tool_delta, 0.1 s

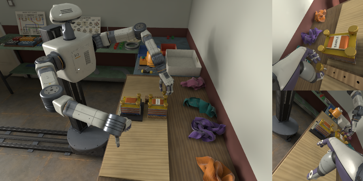R -88 665 514, 0 100 1, 11 -1 99, 96, tips 15 -10 123, 24 103 125, 6 105 125, -10 40 66, -21 39 60. L 179 690 880, -3 100 4, -63 -5 78, 36, tips 15 -21 124, 24 -72 125, 6 -72 125, -10 -40 66, -22 -39 60. Base. Camera 807, -1 61 79, 100 2 0

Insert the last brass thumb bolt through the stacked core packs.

R500500500t500500500i500502500m500500500r500500500l500500500 L500500502500500500499t500499500i500500500m500500500r500500500l500500500 B500500500
